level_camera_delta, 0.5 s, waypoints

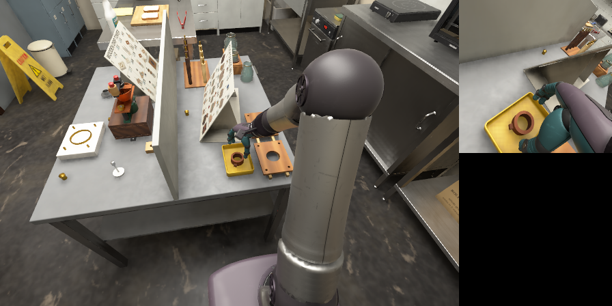R 35 627 550, -10 99 -8, -56 0 83, 75, tips 15 2 124, 24 92 125, 6 92 125, -10 40 63, -21 39 57. Base. Head -9 50. Camera 1484, 0 77 64, 100 0 0

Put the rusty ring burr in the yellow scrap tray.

R506422463499500500499t500499500i500500500m500500500r500500502l500500503 B500500500
